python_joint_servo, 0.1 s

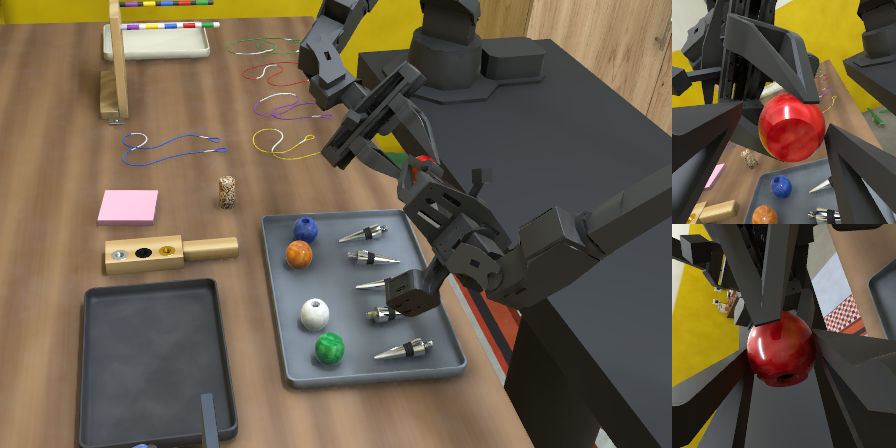R joints 45 35 77 76 66 129, 329 50 189, -42 83 -36, 66 0 -75, 34. L joints 37 18 124 122 67 -9, 334 65 190, 4 -100 -1, -76 -2 -65, 49. Camera 699 801 694, -27 -77 -58, -95 30 6
right.servo_j([0.780, 0.603, 1.344, 1.319, 1.157, 2.247])
right.gripper.move(0.034)
left.servo_j([0.647, 0.314, 2.161, 2.136, 1.165, -0.162])
left.gripper.move(0.049)

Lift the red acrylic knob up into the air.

right.gripper.move(0.029)
left.servo_j([0.668, 0.330, 2.137, 2.152, 1.150, -0.155])
